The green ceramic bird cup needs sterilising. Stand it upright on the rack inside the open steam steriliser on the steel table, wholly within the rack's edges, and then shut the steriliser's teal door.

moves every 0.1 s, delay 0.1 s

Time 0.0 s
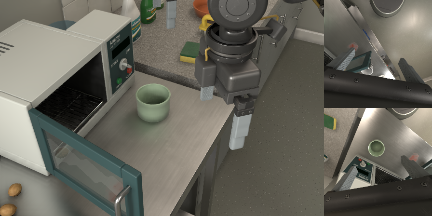C541 R500615466500600500530500405110e550534501 L524608361500600500530500405110e580515326

hold
R499507504500499500500e500500500
R496517511500496500500e500502501
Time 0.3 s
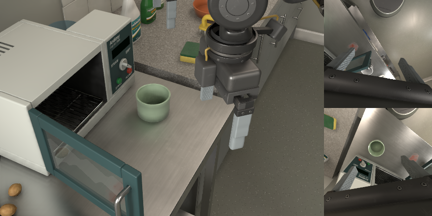C541 R499616467500600500531500405110e550534501 L524608361500600500530500405110e580515326

R495529519500494501500e499511509
R495538527499492502500 L500500500
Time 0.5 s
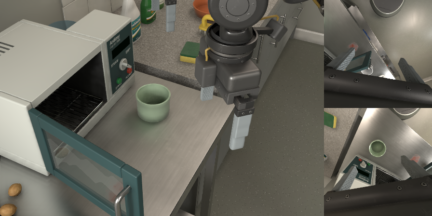C541 R499620469500600500534500406110e550534501 L524608361500600500530500405110e580515326

R499543532499491503500
R503544535499490504500
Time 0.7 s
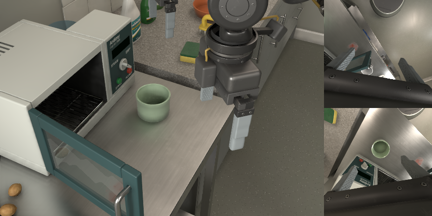C541 R498631477498600499541500409110e550542508 L523608361500600500530500405110e580515326

R508542535498490505500
R512540535497491506500
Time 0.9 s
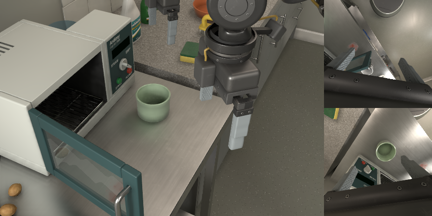C541 R498638483496600498546500411110e551546511 L523608361500600500530500405110e580515326

R515536531497492506500e530543535
R516532526497493506500e531531526
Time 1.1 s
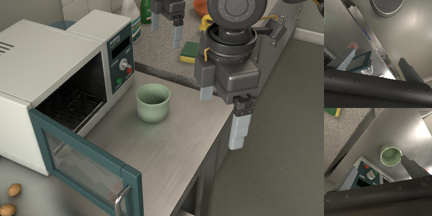C541 R501646490492600494551499414110e556555519 L524608361500600500530500405110e580515326

R515529523496493507500e531510516
R516527520495494508500e531494509
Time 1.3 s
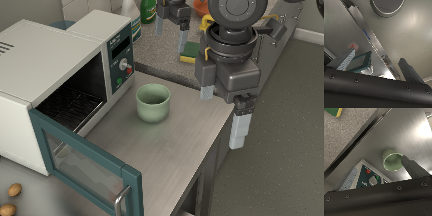C541 R504653495488599491556499417110e563563525 L524608361500600500530500405110e580515326

R518525518494496509500e528483504
R520525515493496510500e525483502
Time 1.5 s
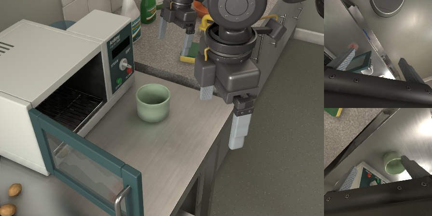C541 R507659499483598486560499420110e569562528 L524608361500600500530500405110e580515326

R520524511491497512500e524491503
R518522505490499514500
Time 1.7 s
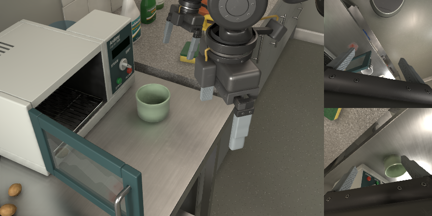C541 R512665503474594479562500422110e577558528 L524608361500600500530500405110e580515326

R514518497489501515500
R509513489488503516500
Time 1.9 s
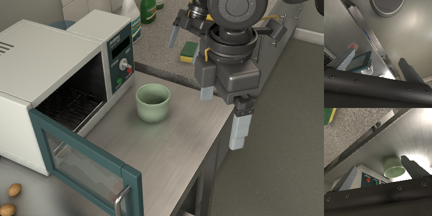C541 R515669503464589471562500422110e581559530 L524608361500600500530500405110e580515326

R503510480488505516500
R498507474489506515500
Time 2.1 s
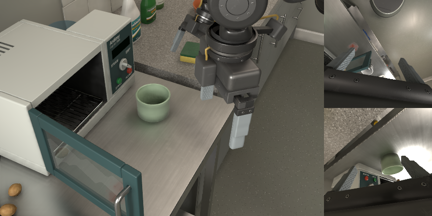C541 R516671500455583466560500420110e583561531 L524608361500600500530500405110e580515326

R492505468490507515500
R487503466491508515500
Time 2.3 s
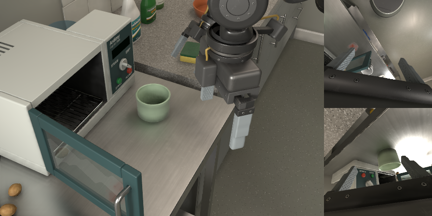C541 R515672494445575463556500417110e584565532 L524608361500600500530500405110e580515326

R483503462491508514500
R480505462492508514500
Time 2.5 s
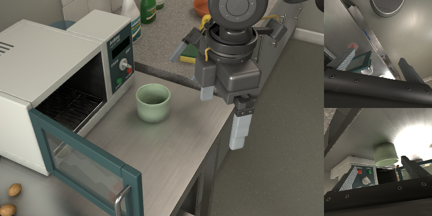C541 R512673487435566462551500414110e582571533 L524608361500600500530500405110e580515326

R480508469494506511500
R482509477496504508500
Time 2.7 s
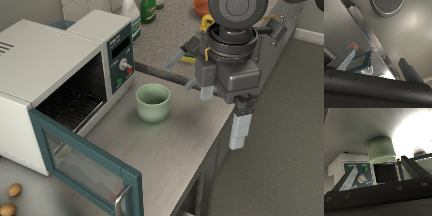C541 R507675478426556462546500411110e576583534 L524608361500600500530500405110e580515326

R489506488498502504500
R497502496499501502500
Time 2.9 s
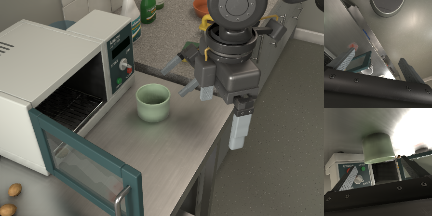C541 R504676475424553462545500411110e574587533 L523608361500600500530500405110e580515326

hold
hold
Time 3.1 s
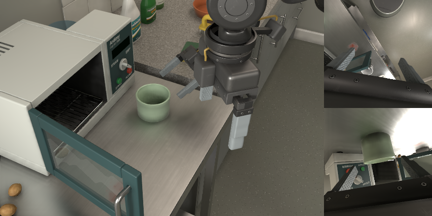C541 R504676475423552462544500410110e573588533 L523608361500600500530500405110e580515326

R494507497499500501500
R487516493498500503500
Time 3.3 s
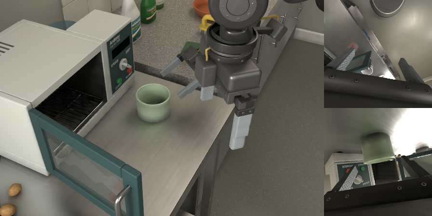C541 R504676475423552462544500410110e573589533 L524608361500600500530500405110e580515326

R482520490498500503500
R480519490499500503500
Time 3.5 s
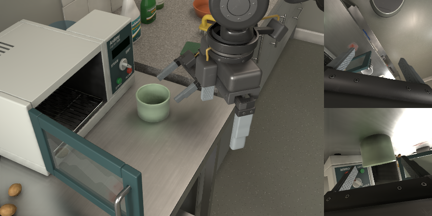C541 R501681473422549461544499410110e570593532 L524608361500600500530500405110e580515326

R479516490
R480514489
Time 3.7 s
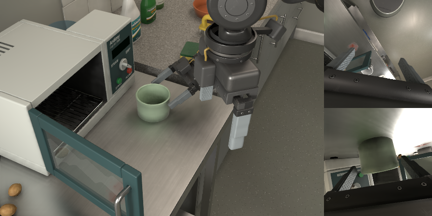C541 R496685471421548461544500410110e567599531 L523608361500600500530500405110e580515326

R482511491
R485509493
